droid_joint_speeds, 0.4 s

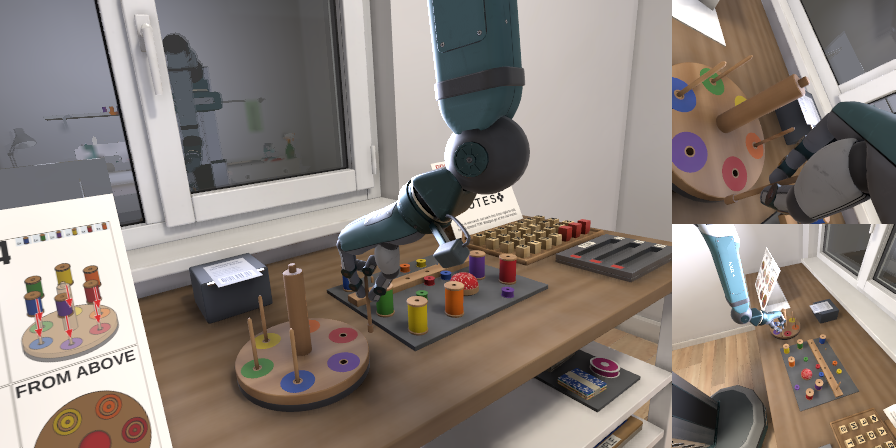R joints -22 77 108 -56 -21, 519 186 98, 31 -11 -94, 77 62 18, 0, tips 15 38 124, 16 56 126, 6 44 72. Torso joints 863. Base. Camera 97 427 323, 87 -42 -26, -45 -89 -9

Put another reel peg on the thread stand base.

[-0.24, 0.01, -0.06, 0.08, 0.01, 1.00, 0.000, 0.000, 0.000, 0.000, 0.000, 0.000, 0.000, 0.000, 0.000, 0.000, 0.000, 0.000, 0.000]
